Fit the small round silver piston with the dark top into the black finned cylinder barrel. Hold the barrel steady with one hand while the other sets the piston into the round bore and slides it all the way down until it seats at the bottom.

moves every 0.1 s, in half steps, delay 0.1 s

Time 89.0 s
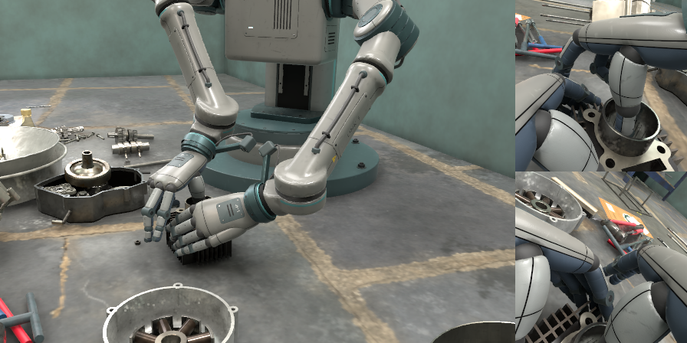C518 R466586432496598481439483422093t516493622i524604619m506605623r491531578l482532570e452478510 L475588440465565568589500546093t518514621i523398619m505402624r489402620l472397597e558505467

R500424498t500500501 Lt498492502i499507502m500504500r500501500
R498416500496500501500t498497500 Lt499501499i500499499m500499500r500499500l500499499
R494424511495500493500t498496499 Lt499503498i500498498m500497500r500497500l500497498
R490432525494498483500 Lt497504497i500495497m500495499r500498501l500495496
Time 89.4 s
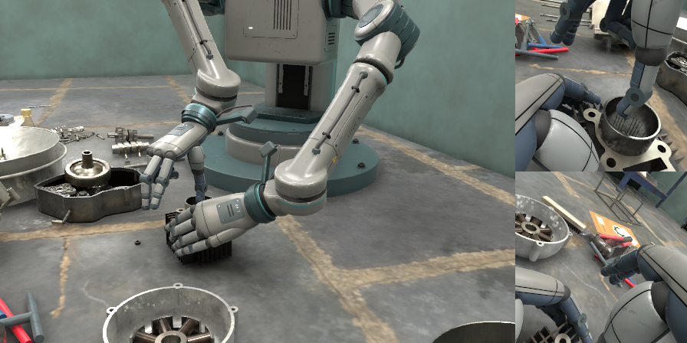C518 R466571432496597478439480423093t516492623i524604619m506605623r491531578l482532570e451468512 L475588440465565568589501545093t519516620i523396618m505401624r488401620l472397597e558505467

R485446536493496475500 Lt501511494i499486491m500483492r500480491l499490492
R484462544492496469500t499499500 L500498498t501513493i499489493m500486493r500480489
R481472552491496464500t499500500 L505482491t498510493m499487493r499485491l500496497
R480478554491496464500 L511462479t492505494i499498499l500499499
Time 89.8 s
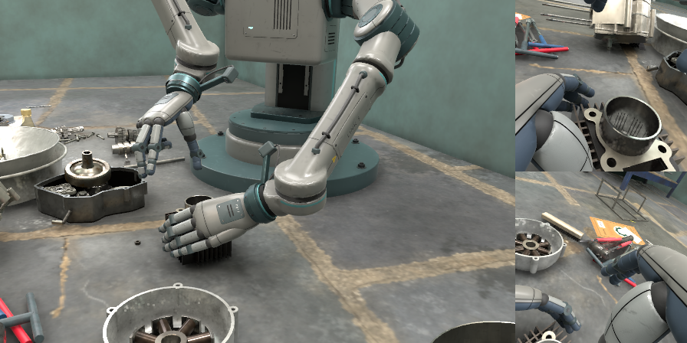C518 R463559442519594471438489423093t515490622i524604619m506605623r491531578l482532570e432456524 L476587439465565568589500546093t519530613i522383610m504384617r488380610l471387589e558504466

R481484552491496466500 L517444468t495498501r499500500l500499499
R483490548492498471500 L520434458t498495504m500499499r500501501
R486494540493498477500 L522432457t501495504
R490496531495498481500 L522436459t501496502
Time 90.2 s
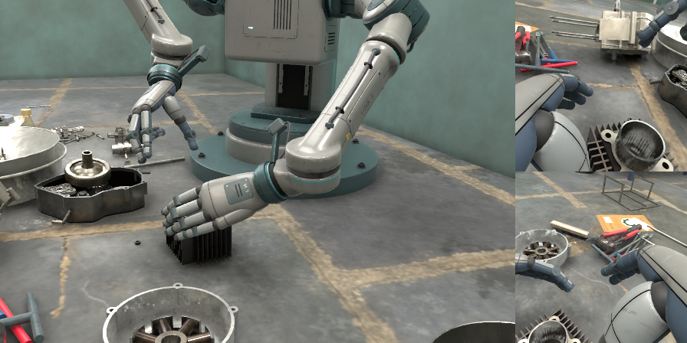C518 R461556452538586466438497422093t515490622i524604619m506605623r491531578l482532570e418458535 L479575432465565568589500546093t514527614i521382610m504381615r487380610l471386588e561498465

R494498515497498490500 L519446464
L514456472t500499500
L508476485
hold
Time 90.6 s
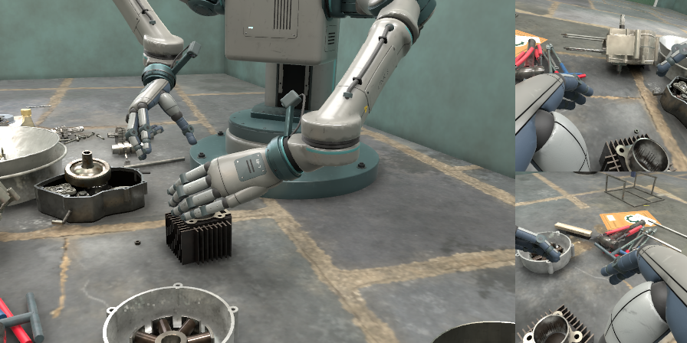C518 R460555455544583465438500421093t515490622i524604619m506605623r491531578l482532570e412461541 L483564425465565568589500546093t515524615i521382610m504381614r488380611l471386588e563493464

hold
hold
hold
hold
